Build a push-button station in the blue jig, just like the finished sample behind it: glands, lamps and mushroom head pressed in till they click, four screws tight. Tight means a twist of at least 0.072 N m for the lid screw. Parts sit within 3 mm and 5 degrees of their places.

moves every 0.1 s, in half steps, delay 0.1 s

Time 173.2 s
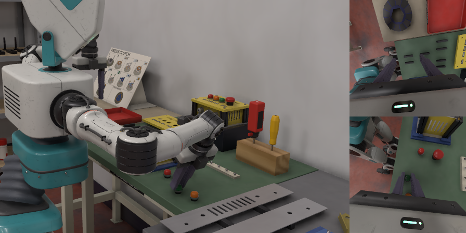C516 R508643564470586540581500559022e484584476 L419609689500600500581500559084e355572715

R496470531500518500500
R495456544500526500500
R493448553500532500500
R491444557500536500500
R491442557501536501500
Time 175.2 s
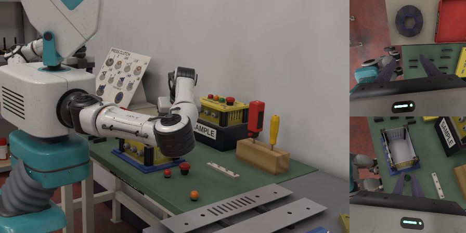C516 R503618603488586549597500524022e504580495 L404609691500600500572500570084e341572709

B500500567
B500500564
B500500556
B500500545
B500500532
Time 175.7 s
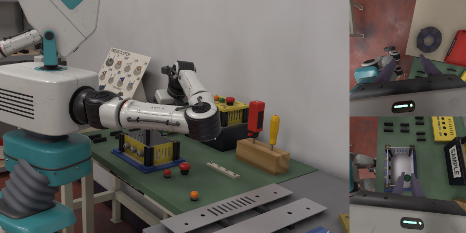C516 R494618628477586544589500546022e522580525 L378609690500600500553500585084e311572692

R501500499 B500500516
R503500497 L503500500
hold
hold
hold
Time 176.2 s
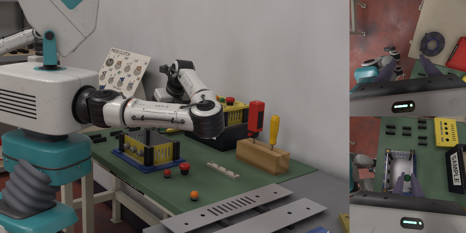C516 R493618632475586544587500550022e525580532 L374609689500600500550500587084e305572687

hold
hold
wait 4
R501500525
R504498555500502500500
R507498579
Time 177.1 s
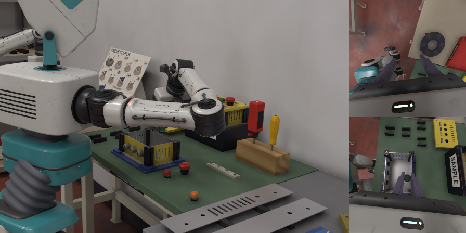C516 R493618636475586544587500550022e526579534 L374609689500600500550500587084e305572687

R506498595
R506498600501504499500
R506498603
R506500603503504500500e500486592
R508502602e493484591
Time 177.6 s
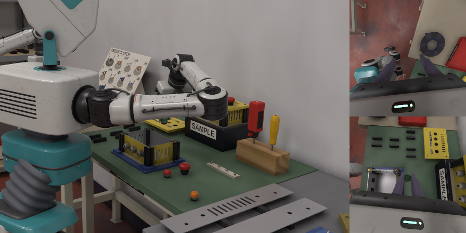C516 R495618663475587543588501548022e531576560 L374609689500600500550500587084e305572687

R508504602
R508508602501504499500
R509512603
R509514603503504500500
R508518602
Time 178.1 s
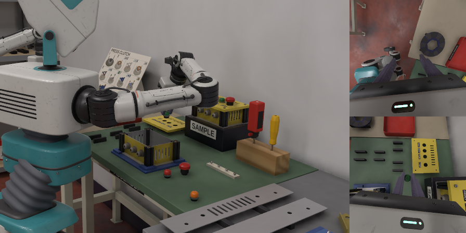C516 R496620691476587544589501546022e527574586 L374609689500600500550500587084e305572687

R508520602503504497500
R508520602
R508522599501504499500
R508522586
R508522575
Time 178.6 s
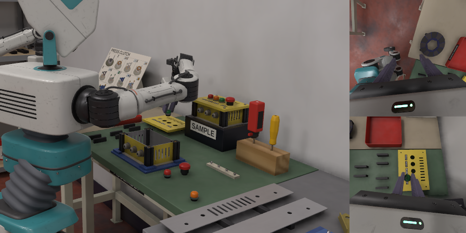C516 R498626718477587544590501544022e513577612 L374609690500600500550500587084e305572687

R506526559504502498500
R504536534
R505536513501502499500
R504520501
hold
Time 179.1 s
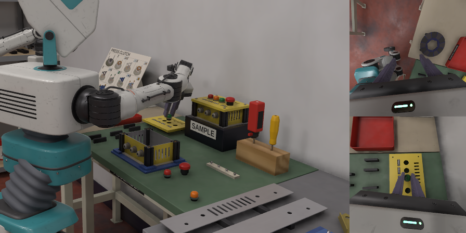C516 R499634729478586545590501543022e499581625 L374609689500600500550500587084e305572687

R500500500
hold
hold
R500510500
R501522501
R501524501
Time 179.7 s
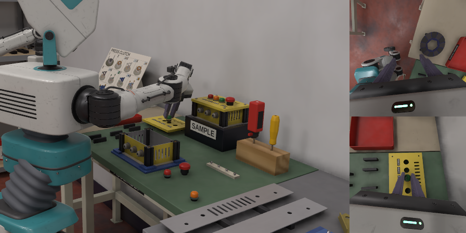C516 R499636729478586545590500543022e499581624 L374609689500600500550500587084e305572687

R500518500
R500520500
R500516503
R500522500
R499528501
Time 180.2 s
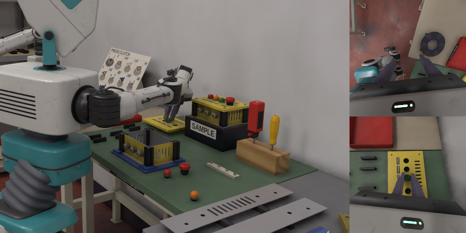C516 R499638729478586546590500543022e499583625 L374609689500600500550500587084e305572687

hold
hold
R500510500
R499494499
R493470493499500499500
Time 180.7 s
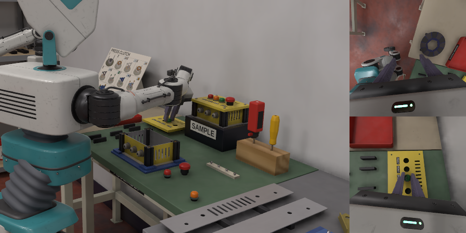C516 R499639729478586546590500543022e500584624 L374609689500600500550500587084e305572687

R481446485
R458440472
R438448455
R429454444
R429454438e537466456
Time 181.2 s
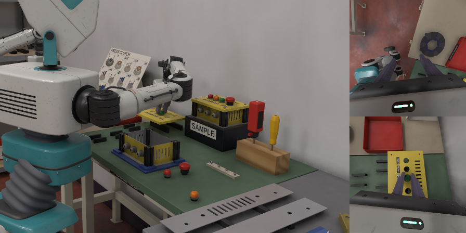C516 R488627721480587546591499542022e508578617 L374609690500600500550500587084e305572687

R434458430e535466453
R445464421e534474450
R462472411497500503500e537482442
R478478405e538486434
R494486400e540492423
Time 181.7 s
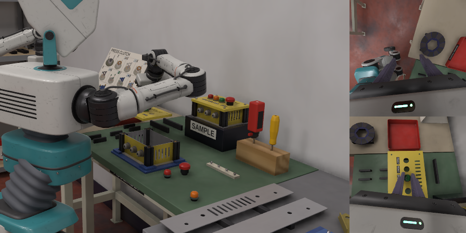C516 R474619699479587545591500542022e518570603 L374609690500600500550500587084e305572687

R506494398499498501500e537502420
R513496399497498503500e533504416
R518498400e529506408
R519500399497500500500e524506405
R519500399497500500500
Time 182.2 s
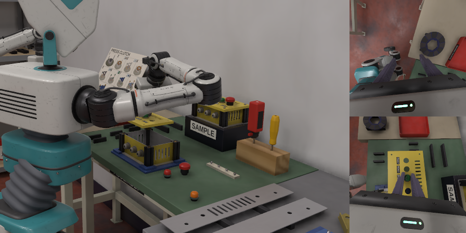C516 R476618671478587544590501543022e528570580 L374609690500600500550500587084e305572687

R519500399
R521498400499500501500
R519498401
R518500408496500502500
R514500429
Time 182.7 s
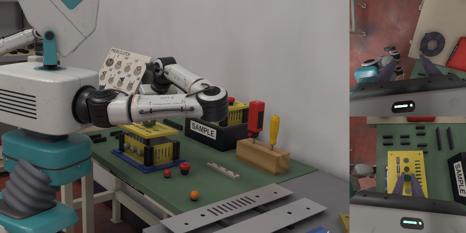C516 R481619643478588543591502542022e530574551 L374609689500600500550500587084e305572687

R509498451
R506498476
hold
hold
hold
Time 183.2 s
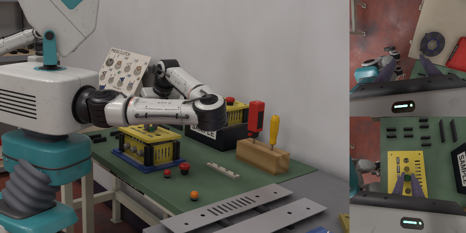C516 R483620634477588541590503542022e528577539 L374609689500600500550500587084e305572687

hold
R500502500503498503500
R500510500
R500510497
R499506499
R500502497
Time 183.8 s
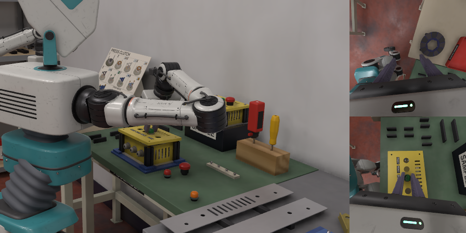C516 R483622634476587542590504543022e527578538 L374609689500600500550500587084e305572687

R500500494501500501500
R500500492
R498500490
R498500493503500500500
R498504496504500498500
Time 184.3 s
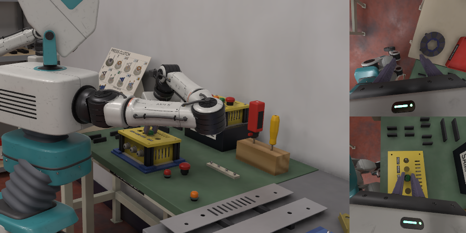C516 R483623632476587543590504543022e527579535 L374609690500600500550500587084e305572687

R500506500506500497500
R500506503
R500504503501500499500
R501506501
hold
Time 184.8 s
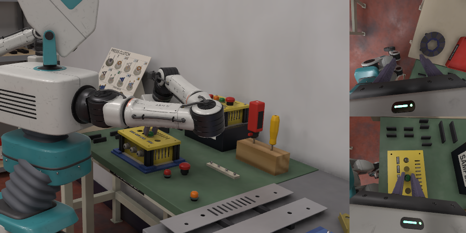C516 R483624633477586546590501543022e526580533 L374609689500600500550500587084e305572687

R501506501500500500500
hold
hold
R502496504497500500500
R502486504494500500500
R502476507494500500500
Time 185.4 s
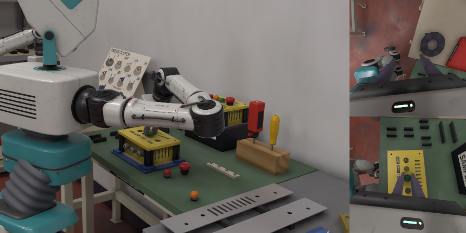C516 R483624633477586546590501543022e526580533 L374609689500600500550500587084e305572687

R500474506496500502500
R500484503
hold
R499496499
hold
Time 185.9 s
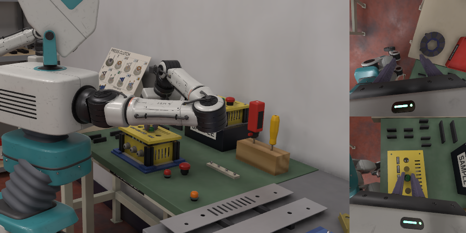C516 R483620634476587542590504543022e527578538 L374609690500600500550500587084e305572687

hold
hold
R500504500497502500500
R500510500494502497500
R500510500
R500508500
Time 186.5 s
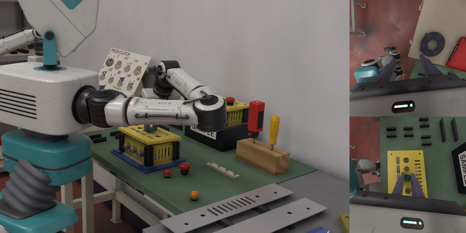C516 R483621634477589540590504542022e528578540 L374609689500600500550500587084e305572687

R498504496
R498500493
R500498492
R500500492
R500502494503500500500
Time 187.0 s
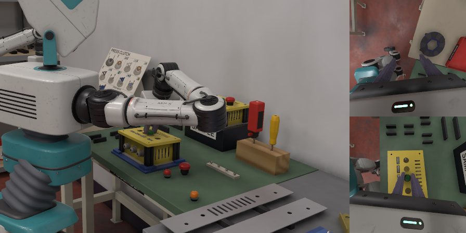C516 R483623633478589540591504542022e528578538 L374609690500600500550500587084e305572687

R500504497504500498500
R500504500504500498500
R500504503504500498500
R500504503
hold
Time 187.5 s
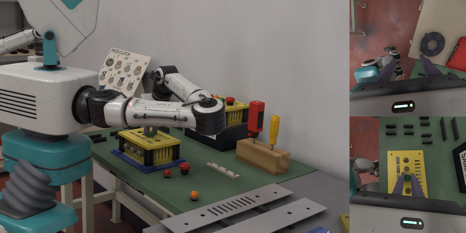C516 R483624633479587543591501542022e527579536 L374609689500600500550500587084e305572687

R500502500
hold
hold
R500500500
R500500500500500500519
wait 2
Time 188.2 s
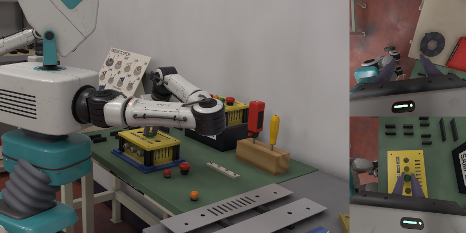C516 R483625633479587544591500542022e527579535 L374609689500600500550500587084e305572687

hold
hold
hold
R510496477500498500500
R523492451500496500500
R533488428500496500500
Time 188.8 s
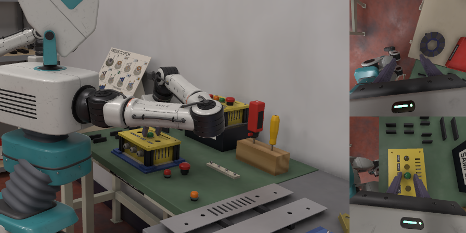C516 R485624629479587544590500543041e526580533 L374609690500600500550500587084e305572687

R538486413500494500500
R541484407500492500500e432534408
R542486406499492501500
R542494406499494501500
R542502406497494500500
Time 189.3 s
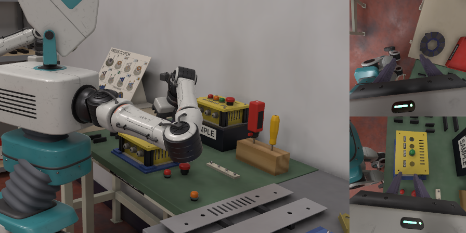C516 R496620605476587544587500549041e509588508 L374609689500600500550500587084e305572687

R542508406499492499500
R544514407500492500500e434530459
R544522407499494501500e440528468
R542528409497494500500
R541534410497494500500e446498476
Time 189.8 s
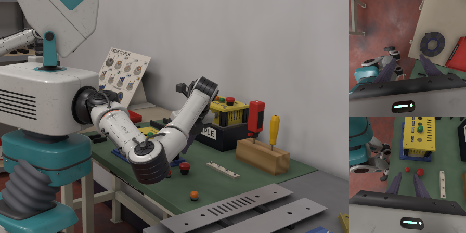C516 R507624579473586543584500554041e490596494 L374609689500600500550500587084e305572687

R541538410497494500500e448476474
R541540413499494499500e461468481
R537536420499494499500e474472487
R530528438e485468492
R521520457497498497500
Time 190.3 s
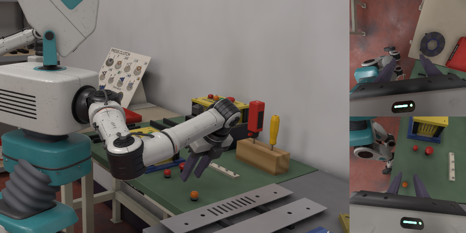C516 R518634556470586542581500559041e477592488 L374609689500600500550500587084e305572687

R510510480
R503502494
hold
R500500500
hold
hold
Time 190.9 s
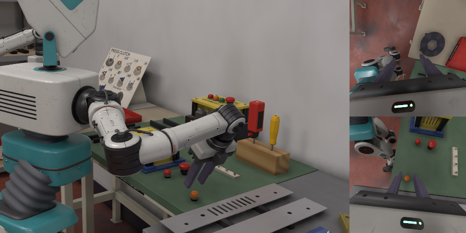C516 R520635552471587540581500559041e476589487 L374609689500600500550500587084e305572687

R500518500
R499534501501498501500
R500536500
R503530500
R500516500
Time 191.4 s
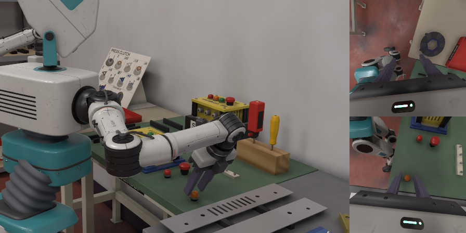C516 R520642552469586541580500560041e475590487 L374609689500600500550500587084e305572687

hold
hold
R500500500497500500460
hold
R500500500500500500500
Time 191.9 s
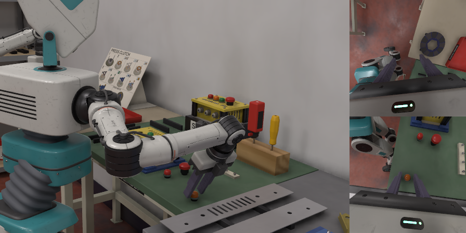C516 R520643552470587540580501560041e475590487 L374609689500600500550500587084e305572687

hold
hold
hold
hold
hold
R488490522
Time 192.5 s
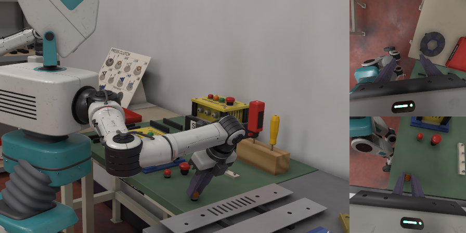C516 R520643552470586540580500560022e475590487 L374609689500600500550500587084e305572687

R474478547
R464468567e513500504
R457462580e523502507
R455460586e533498511
R453460587
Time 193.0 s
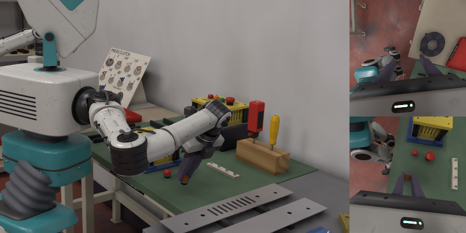C516 R511636568470587539580501560022e479590488 L374609689500600500550500587084e306572687

R453460587
R453460587
R453460587
R453462587
R455464589
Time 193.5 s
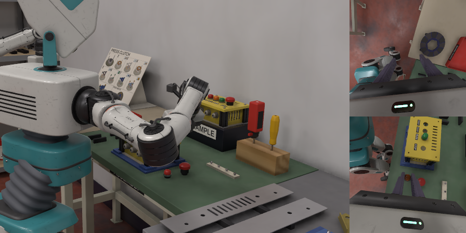C516 R498625592470587539580501560022e494586495 L374609689500600500550500587084e306572687

R456466590
R456468593
R458472594
R461478597
R462484598e558484615
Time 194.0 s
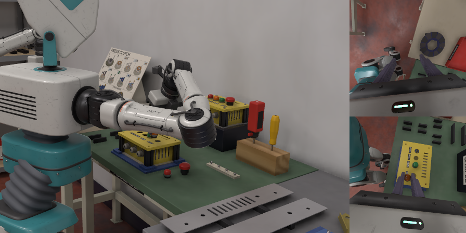C516 R485616618470587539580501560022e518582519 L374609689500600500550500587084e306572687

R465492598503502500500e545480614
R469500591
R480520558
R494536522
R500528503
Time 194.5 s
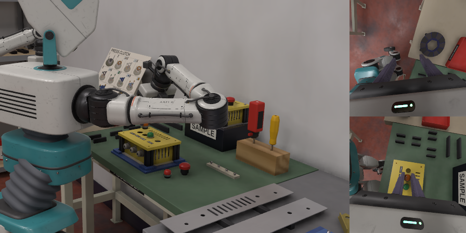C516 R477617640470587540580500560022e530579548 L374609690500600500550500587084e305572687

R503510500
hold
hold
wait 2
R503512500
R503524500
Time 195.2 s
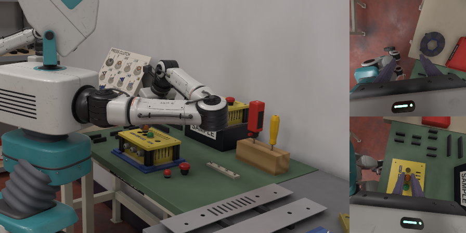C516 R477620640470586541581500559022e530580547 L374609689500600500550500587084e305572687

R501526499
R500520500
R499520501
R499522501
R500524500
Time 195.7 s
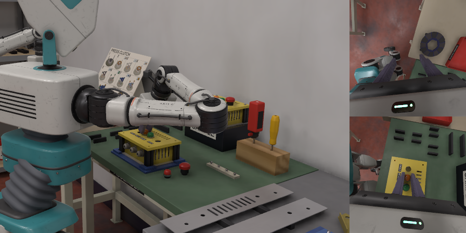C516 R478624640470586541581500559022e530581545 L374609689500600500550500587084e305572687

hold
hold
hold
R500512500
R501504499497500500520
R501502499
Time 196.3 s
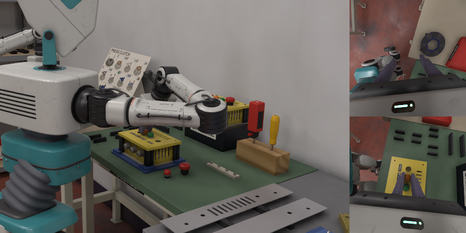C516 R478625640470586542581500559022e530581545 L374609689500600500550500587084e305572687

R501502499499500499500
hold
R499500501
hold
hold
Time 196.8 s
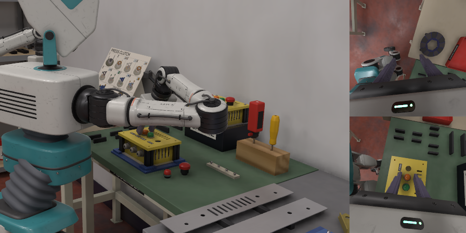C516 R478625639470586541581500559042e530581545 L374609689500600500550500587084e305572687

hold
R504478493
R509460481
R520466454
R532480429
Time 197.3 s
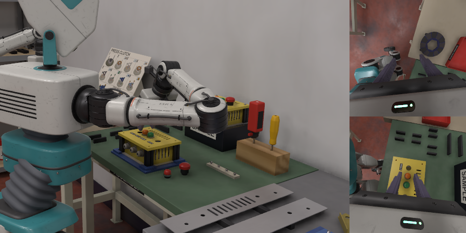C516 R479619636470586541581500559042e529580544 L374609690500600500550500587084e305572687

R537490417
R538500416
R537514417
R537528417e436512410
R534542423e432514417
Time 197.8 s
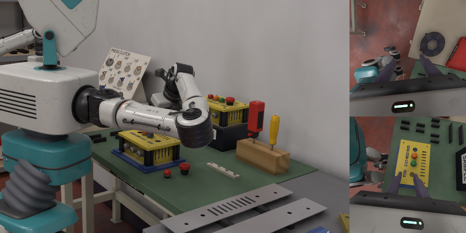C516 R490619614470586541581500559042e517581516 L374609689500600500550500587084e305572687

R532550429e431508430
R531554433e433506442 Le500498500
R528552439
R520540454
R514526470
